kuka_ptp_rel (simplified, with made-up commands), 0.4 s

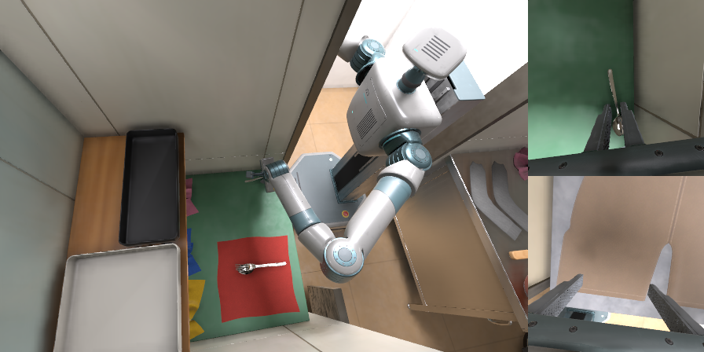R joints 93 51 -83 124 97 -96 74, 492 -240 929, 0 0 -100, 0 -100 0, 128. L joints 95 45 -107 120 89 -58 81, 522 127 824, 3 -33 -94, 12 -94 33, 18. Torso joints 614. Base. Camera 697 551 1850, -16 -38 -91, -98 14 12

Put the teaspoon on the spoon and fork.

L: PTP_REL {A1 -0.44, A2 -0.12, A3 -0.14, A4 -0.02, A5 -0.57, A6 0.25, A7 0.22}
